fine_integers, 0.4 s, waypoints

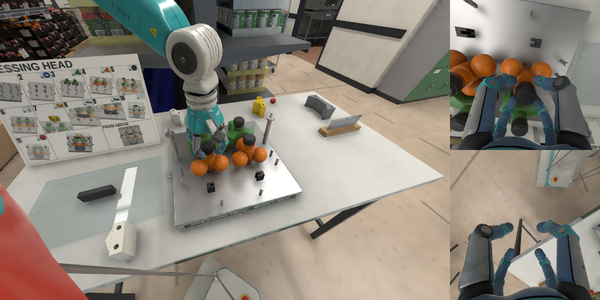R 381 -340 1014, -1 1 -100, 63 78 0, 54, tips 0 -34 123, 34 0 123, 0 34 123, -34 0 123. L 363 217 938, 0 0 -100, -99 -13 0, 40, tips 0 27 123, 26 0 123, 0 -26 123, -27 0 123. Base. Head 30 46. Camera 146 40 1216, 60 35 -72, 50 -87 0
38136,-34028,101428,-10458,-29551,-61,5384,0,-3369,12285,3369,0,12284,0,3355,12299,-3361,0,12316,36335,21693,93848,-23652,20651,-78,3982,0,2693,12301,2593,0,12279,0,-2630,12292,-2694,0,12298,0,0,0,5211,8015

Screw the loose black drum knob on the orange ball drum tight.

38123,-34035,101444,-10460,-29556,-62,5344,0,-3313,12281,3318,0,12265,0,3329,12305,-3335,0,12323,36388,21724,93864,-30293,8433,-141,4440,0,2903,12252,2805,0,12273,0,-2850,12288,-2900,0,12249,0,-1,0,5209,8016
